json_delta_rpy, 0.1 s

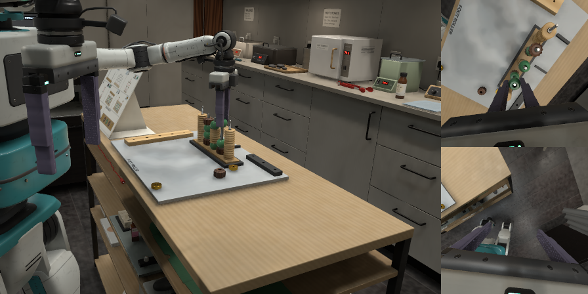R 318 -195 274, 0 0 -100, 0 -100 0, 128. L 437 516 143, 0 0 -100, 20 98 0, 32. Base. Camera 655 -749 493, -16 93 -32, 98 18 3

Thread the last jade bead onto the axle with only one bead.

{"left": {"position": {"x": 0.0, "y": 0.8, "z": -9.3}, "grip": 0.00}}
